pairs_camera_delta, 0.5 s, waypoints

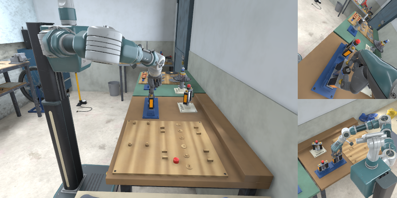R 16 -35 935, 0 93 38, 2 -38 93, 14, tips 17 26 107, 17 67 107, 7 44 74, -10 41 64, -22 40 58. Base. Camera 440, 1 -92 -38

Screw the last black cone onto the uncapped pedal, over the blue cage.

position x=-1 y=-1 z=+3 rotation rx=+0.0 ry=-39.8 rz=-16.0 grip=-1 thumb thumb_x=+0 thumb_y=+0 thumb_z=+0 index index_x=+0 index_y=+0 index_z=+0 middle middle_x=+0 middle_y=+0 middle_z=+0 ring ring_x=+0 ring_y=-1 ring_z=+2 little little_x=+0 little_y=-1 little_z=+1 | base forward=+0 left=+0 turn_left=+0.0
